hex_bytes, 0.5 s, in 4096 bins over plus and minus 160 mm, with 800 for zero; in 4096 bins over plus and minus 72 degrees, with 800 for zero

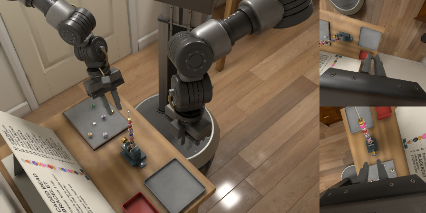R -148 881 703, 25 91 -33, -79 0 -61, 25. L 63 767 499, -1 100 0, 67 0 -74, 11. Base. Camera 1045, 0 78 63, 100 0 0

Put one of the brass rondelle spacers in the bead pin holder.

C5A802783800800800C6D800800800800800800FF0800800800
